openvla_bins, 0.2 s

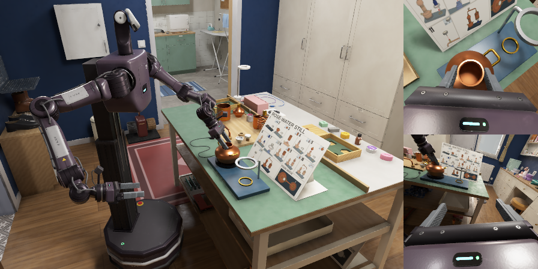R -243 212 1093, 94 -1 35, 34 10 -93, 110. L 134 51 1494, 58 80 19, -32 43 -85, 58. Base. Camera 1634, -3 -89 -45

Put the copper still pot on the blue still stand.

128 128 128 128 128 128 255 128 131 130 129 128 129 108 128 128 128
